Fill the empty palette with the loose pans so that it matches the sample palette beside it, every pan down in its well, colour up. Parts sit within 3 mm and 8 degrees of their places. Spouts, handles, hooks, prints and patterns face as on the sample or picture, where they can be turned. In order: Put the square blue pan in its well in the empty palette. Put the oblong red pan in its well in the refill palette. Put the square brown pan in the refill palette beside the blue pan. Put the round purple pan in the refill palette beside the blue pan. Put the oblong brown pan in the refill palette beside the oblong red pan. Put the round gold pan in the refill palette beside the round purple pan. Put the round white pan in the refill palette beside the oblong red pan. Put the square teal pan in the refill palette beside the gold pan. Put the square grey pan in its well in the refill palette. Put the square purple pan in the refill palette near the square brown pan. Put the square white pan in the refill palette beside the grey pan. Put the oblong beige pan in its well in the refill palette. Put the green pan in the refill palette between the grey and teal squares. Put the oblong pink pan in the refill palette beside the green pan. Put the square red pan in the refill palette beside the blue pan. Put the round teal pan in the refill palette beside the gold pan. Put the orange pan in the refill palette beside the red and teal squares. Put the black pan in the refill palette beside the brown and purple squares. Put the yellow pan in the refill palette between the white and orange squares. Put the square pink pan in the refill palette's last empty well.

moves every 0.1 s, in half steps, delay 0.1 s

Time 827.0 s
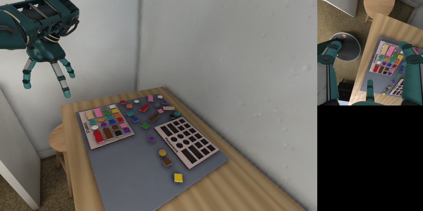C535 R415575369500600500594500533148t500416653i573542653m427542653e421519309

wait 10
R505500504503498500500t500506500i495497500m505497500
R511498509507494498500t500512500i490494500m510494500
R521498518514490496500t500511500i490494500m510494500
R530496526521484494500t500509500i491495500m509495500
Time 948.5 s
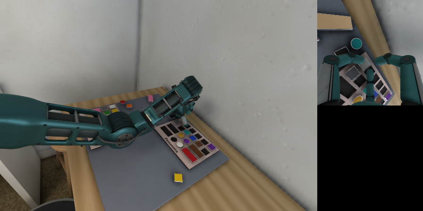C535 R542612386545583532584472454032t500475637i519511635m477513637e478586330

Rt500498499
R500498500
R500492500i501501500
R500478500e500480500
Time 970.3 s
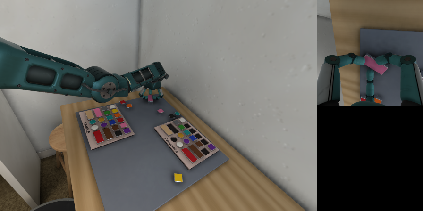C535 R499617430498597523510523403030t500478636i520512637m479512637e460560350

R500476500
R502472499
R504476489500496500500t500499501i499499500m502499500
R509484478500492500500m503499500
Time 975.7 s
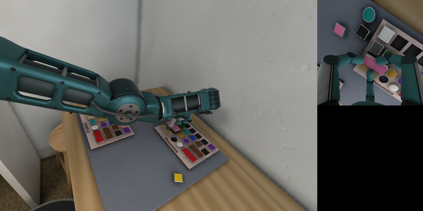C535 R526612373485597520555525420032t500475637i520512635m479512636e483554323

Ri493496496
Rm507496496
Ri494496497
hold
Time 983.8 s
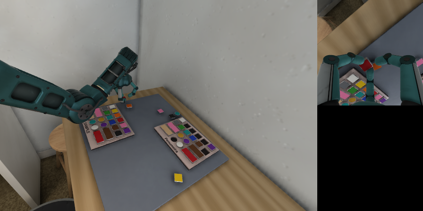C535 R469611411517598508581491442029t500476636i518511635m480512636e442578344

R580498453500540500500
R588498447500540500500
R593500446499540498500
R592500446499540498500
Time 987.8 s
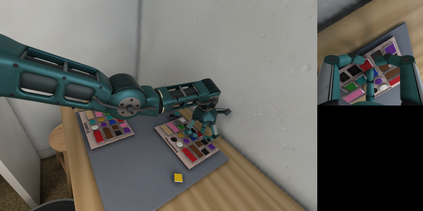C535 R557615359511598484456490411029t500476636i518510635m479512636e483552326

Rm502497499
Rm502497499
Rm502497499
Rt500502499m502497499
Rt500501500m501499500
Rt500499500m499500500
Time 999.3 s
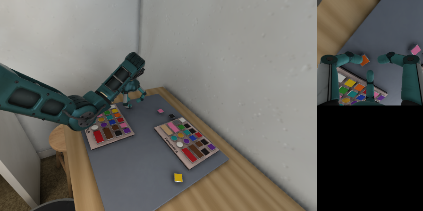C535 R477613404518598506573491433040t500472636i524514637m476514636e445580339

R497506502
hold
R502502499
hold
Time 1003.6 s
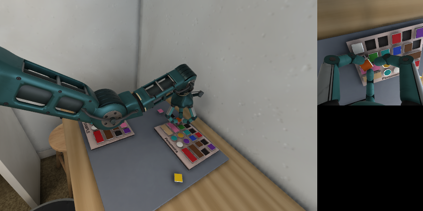C535 R538610374514598488482491402028t500476636i517510634m479512636e470567330

R567498466499538498500t500503499i500500501m503497499
R546496477500528497500m503497499
R527500486502520499500m503497498
R514512495m503497498
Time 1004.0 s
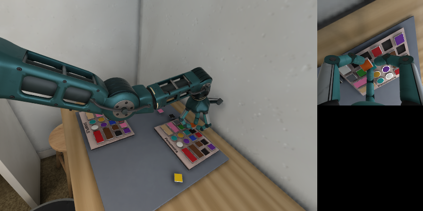C535 R551610367511598485458490410028t500477637i517510635m479512637e479557329

R504520499m503497498
R500520500499500498500m503497498
R500512500m503497498
Rm503497498
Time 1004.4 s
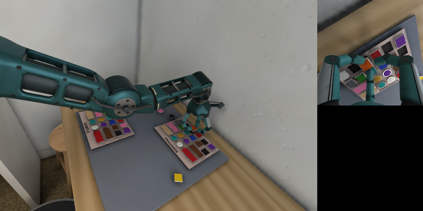C535 R552613367511598484456490411028t500477637i517510635m479512637e480556329

Rm503497498
Rm503497498
Rm503497498
Rm503496498
Rm503496498
Rm503496498
Rm503496498
Rm503496498
R500502503m503496498
R500502503500498500500m503496498
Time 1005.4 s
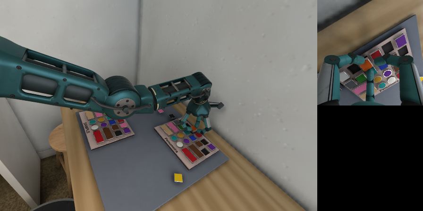C535 R552614367511598484456490411028t500477637i517510635m479512637e479556329

R501504502m503496498
R500506500m503496498
R500506500m503496498
Rm503496498
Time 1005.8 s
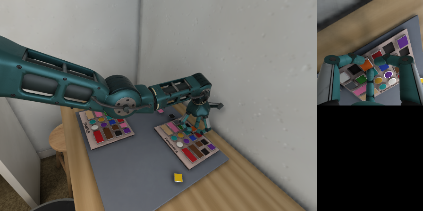C535 R552615367511598484456490410028t500477637i517510635m479512637e480556329

R500502500m503496498
Rm503496498
Rm503496498
Rm503496498
Rm503496498
Rm503497498
Rt500502499m502497499
Rt500501500m501499500
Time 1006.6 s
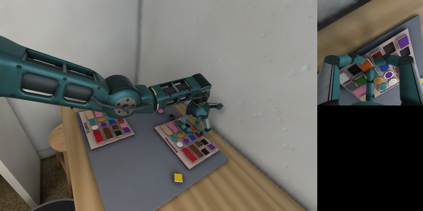C535 R552615367511598484456490410028t500477637i517510635m479512637e480555329

Rt500499500m499500500
Rt500498500i501501500m499501500
R500500500i502501500m498501500
R500496500
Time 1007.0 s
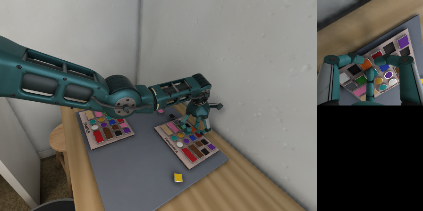C535 R552615367511598484456490410029t500475637i517510635m479512637e480555329

R500490500m498501500
R500486500i503502500m499500500
R500486500i503502501m501500500
R500490500
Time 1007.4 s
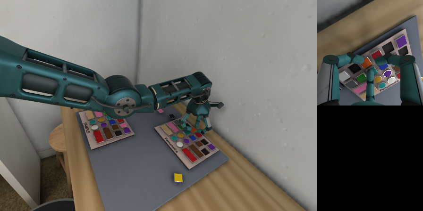C535 R552613367511598484457490410033t500475637i520511635m477513637e480556329

hold
Rt500501500
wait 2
R489500511500502500500t500497499i503502500m497502499
R474500525497504500500
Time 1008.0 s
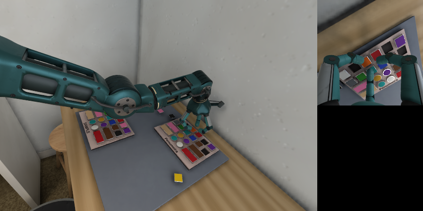C535 R552612367511598484456490410033t500475637i521512636m478512637e479556329

R450500546493508498500t500497500m497501500
R432498565491512495500
R422500575491512495500
R425498573492512493500
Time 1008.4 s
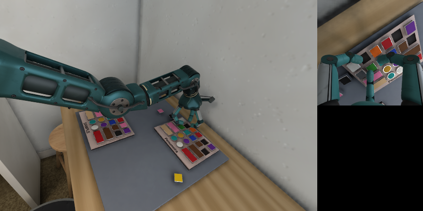C535 R542612376512597480451488414039t500472636i524514636m476514636e473560335

R443500554495510496500
R464502532496506498500
R485504514
R496508505
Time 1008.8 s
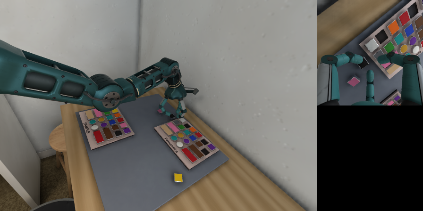C535 R530612388513596475445486418040t500472637i524514636m475514637e465562343

hold
hold
hold
hold
hold
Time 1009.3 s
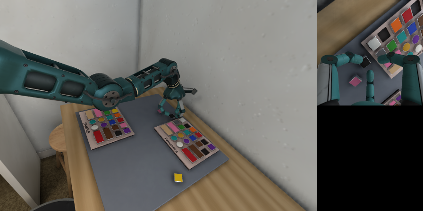C535 R530613388513596474445486418040t500472637i524514636m475514637e465562343

R500512500
R498520501
R498518501
R501510502
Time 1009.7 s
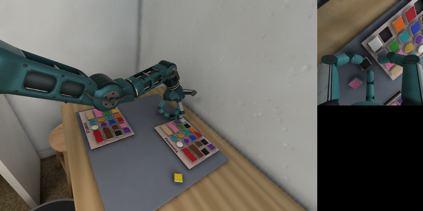C535 R529616389513596474445486418040t500472637i524514636m475514637e464562343

hold
R500500500
hold
hold
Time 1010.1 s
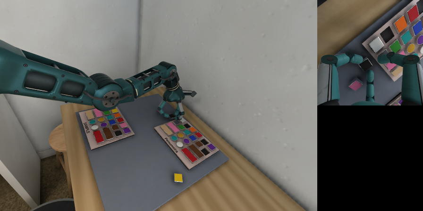C535 R530617389513596474445486418040t500472637i524514636m475514637e465562343

Rt500504500i498499500m502499500
Rt500510500i493496500m507496500
Rt500513500i490494500m510494500
Rt500504500i495497500m505497500
Rt500499497i500500498m503498496
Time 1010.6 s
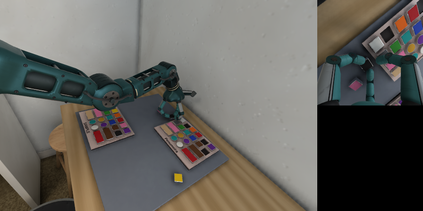C535 R530617389513596474445486418029t500478638i519511637m478513638e464562343

hold
Ri502501499
R500498500t500501499m501499499
R500492500
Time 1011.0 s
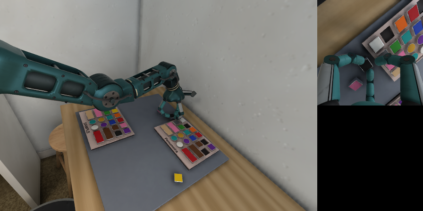C535 R530617389513596474445486418029t500476636i518511635m479512636e464562343

R500486500
R500478500
R502472499
R507476490
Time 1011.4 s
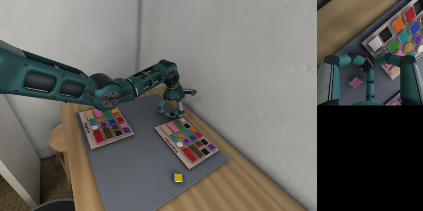C535 R529614389513596474445486418029t500476636i519511635m479512636e464562343

R513482477498498501500
R525490458498496501500
R536494439500494500500
R547500421t500502499i499500500m502498499
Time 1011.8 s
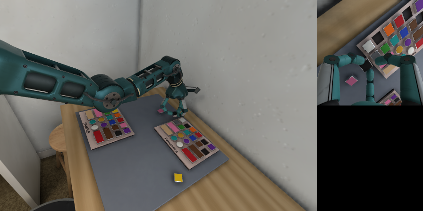C535 R532610384514596474446485417029t500476636i519511635m479512636e466563341

R553500411500496500500
R556500409500494500500
R556500409500494500500
R556500409500494500500
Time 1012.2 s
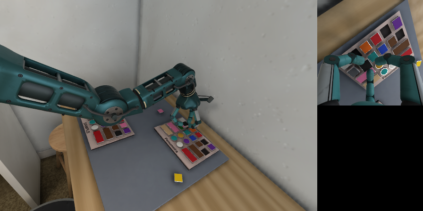C535 R543610366515596475449485415029t500477636i518510635m479512636e471566331

R554500410500494500500
R551498418500494500500
R542498430
R529498450500496500500
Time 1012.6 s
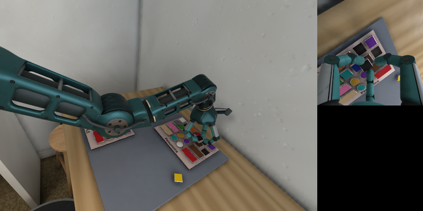C535 R555610347516596476453486413029t500477636i518510635m479512636e478564321

R518500471
R509510488499498498500
R502522496
R499520498
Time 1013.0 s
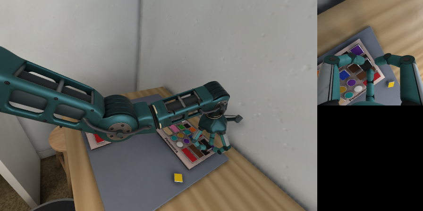C535 R560610340516596476455486412029t500477636i518510635m479512636e480563317

R500510500m502497499
R500504500m502497499
Rm502497499
Rm502497499
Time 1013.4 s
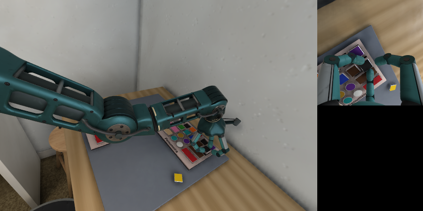C535 R560613339517596476455485412029t500477636i518510635m479512636e480563317

Rm502497499
Rm502497499
Rm502497499
Rm502497498
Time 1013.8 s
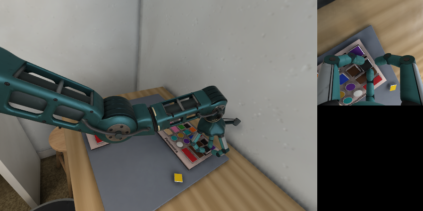C535 R560613339517596476455485412029t500477636i518510635m479512636e480563317

Rm502497498
Rm502497498
R500502500t500502500m502497499
R501504502502498499500m502497499
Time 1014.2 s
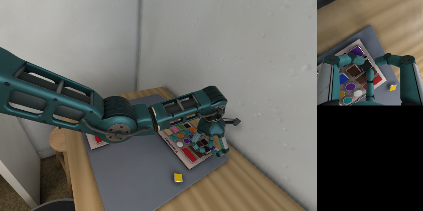C535 R560613339517596476455485412029t500477636i518510635m479512636e480563317

R501506502m502497498
R502506499m502497499
R500506500m501497498
R500504500m501497498
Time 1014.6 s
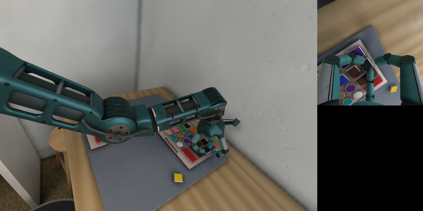C535 R560614339517596476456486411029t500476637i518510635m479512636e480564316

Rm501497499
Rt500502499m502497499
Rm502497499
Rm502497499
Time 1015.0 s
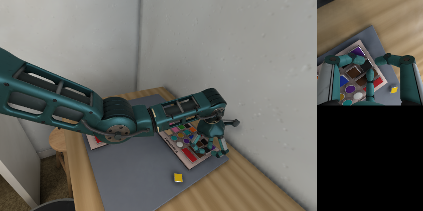C535 R560615339518596477456486411029t500477637i518510635m479512636e480564316

Rm502497499
Rm502497499
Rm501497499
Rm501498499
Rt500501500m500499500
Rt500499500m499500500
Rt500498500i501501500m499501500
R500500500
R500496500
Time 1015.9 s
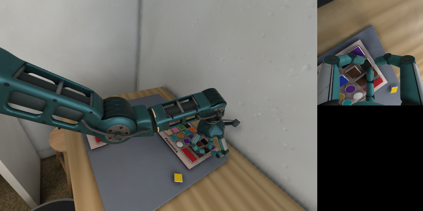C535 R560615339517596476456486411030t500476636i518511635m479512636e480564316

R500490500
R500486500499500498500i501501500
R500486500i502501501
R500492500
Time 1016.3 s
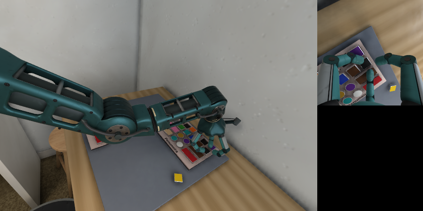C535 R560613339518595476456486411032t500475637i519511635m478513636e480564316

hold
hold
hold
R492498493501508502500t500497500i504502501m497502501
R481498485503514500500
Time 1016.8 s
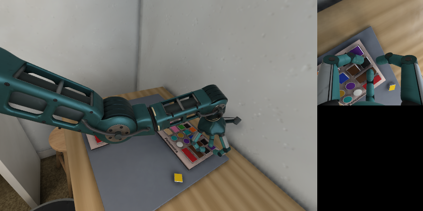C535 R560612339518595476456486411033t500475637i521512636m478513636e480564317

R466500468504522502500m498501500
R452502454504530502500
R439502441505536504500
R430502435505536504500
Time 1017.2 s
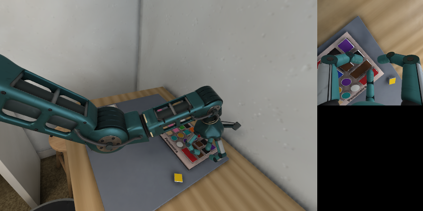C535 R553612333513596476442488419039t500472637i524514637m476514637e474571313

R426500431505536504500
R426500433505536504500
R432502438505536504500
R444502447504534505500
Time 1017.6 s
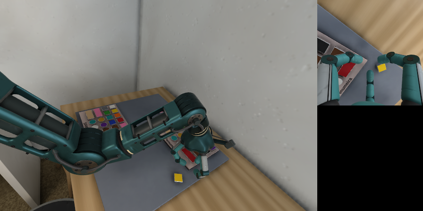C535 R537612319506598479423491437039t500472637i524514637m476514636e463583306

R461502462502526503500
R477504477501518502500
R490506490
R498508497
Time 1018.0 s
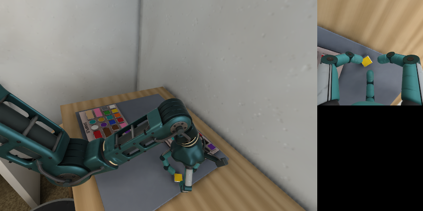C535 R528613311500598481412491453039t500472637i524514637m476514636e457588302

R500506500
hold
hold
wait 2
R501510502
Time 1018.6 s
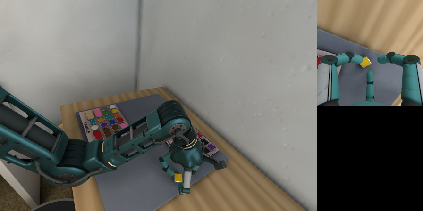C535 R528614310500598481412491454039t500472637i524514637m476514636e456588302

R501520502
R500518503
R501508502
R500502500
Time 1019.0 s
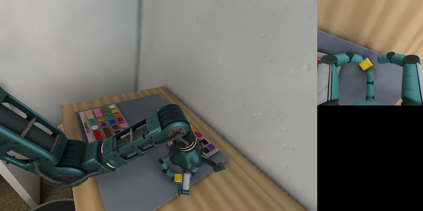C535 R528617311499598481412490453039t500472637i524514637m476514636e455589302

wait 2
R500500500
Rt500504500i497499500m502499500
Rt500510500i493496500m507496500
Rt500513500i489494500m510494500
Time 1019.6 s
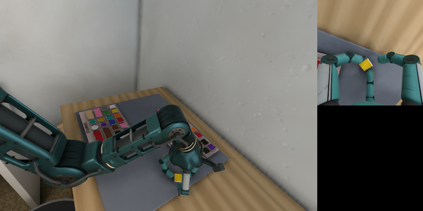C535 R528617311500598481412491453038t500473637i524514637m476514636e455589302

Rt500501500i498499500m503498500
Rt500499497i500500498m503498496
hold
Rt500504497i498499498m504498497
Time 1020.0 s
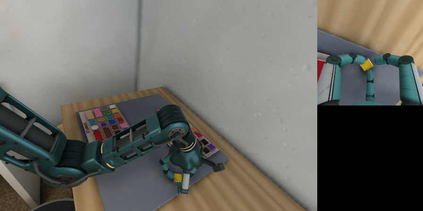C535 R528617311500598481412491453029t500477638i518510636m479512638e455589302

Rt500505499i498499500
hold
R500492500
R500486500
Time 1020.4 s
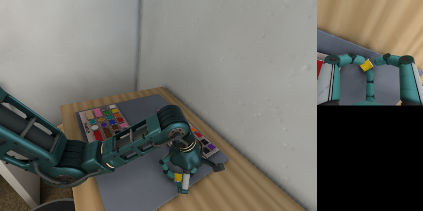C535 R528617311500598481412490453028t500477637i517510635m479512637e455589302

R500478500
R501474502
R503476510501496502500
R507482522501490502500
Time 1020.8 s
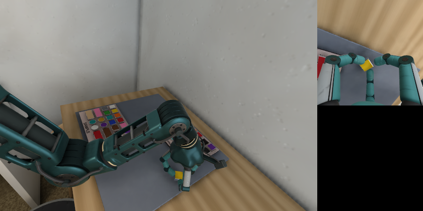C535 R528613311500598481412491453027t500477637i516510635m479512637e457588302

R514490545500484500500
R518496567500478500500
R523498586500476500500
R528498595500476500500
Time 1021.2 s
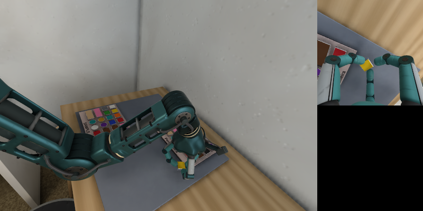C535 R531610320501598481418490444027t500477637i516510635m479512637e460585306

R529498599500476500500
R529500599502476499500
R529500599502476499500
R529500599502474499500
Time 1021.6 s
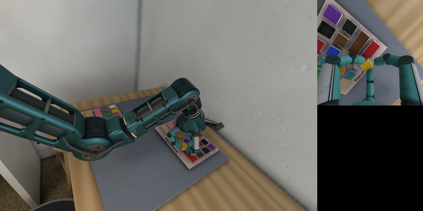C535 R537610340504598481429490430027t500477637i516510635m479512637e466579316

R529498599502474499500
R529500596502476499500
R526498586502476499500
R522498574502476499500
